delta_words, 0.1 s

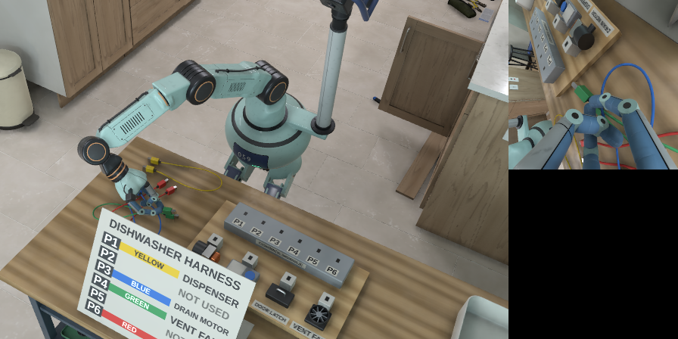R -165 1248 1009, 69 71 -17, -70 71 12, 12, tips 0 28 101, 7 -2 142, -7 -2 142. Base. Camera 1333, 6 72 69, 100 -9 0

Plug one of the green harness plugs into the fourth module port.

R left 4 up 65 tipnear 1 cw 4 tipleft 6 open 11t500500500i479498486m521499486 B500500500
